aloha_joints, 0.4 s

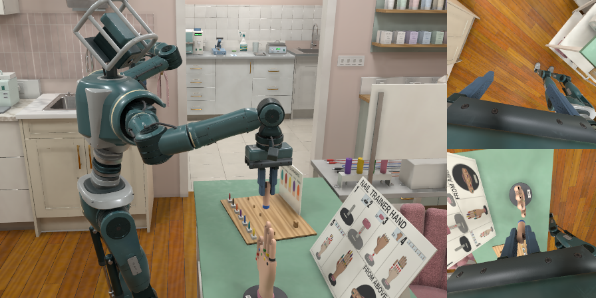R joints 83 106 -65 77 -91 108 -103, 225 -683 322, 1 2 -100, -96 27 -1, 17. L joints 113 -9 80 107 64 96 79, 294 494 377, 0 0 -100, 0 -100 0, 110. Torso joints 496. Base. Camera -385 -1530 801, 46 82 -33, 87 -49 1
[1.971, -0.161, 1.392, 1.864, 1.120, 1.674, 1.377, 1.00, 1.448, 1.855, -1.136, 1.351, -1.584, 1.884, -1.794, 0.15, 0.496, 0.000, 0.000, 0.000]

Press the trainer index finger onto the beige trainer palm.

[1.970, -0.161, 1.394, 1.866, 1.122, 1.673, 1.377, 1.00, 1.369, 1.909, -1.258, 1.366, -1.514, 1.700, -1.827, 0.00, 0.497, 0.000, 0.000, 0.000]
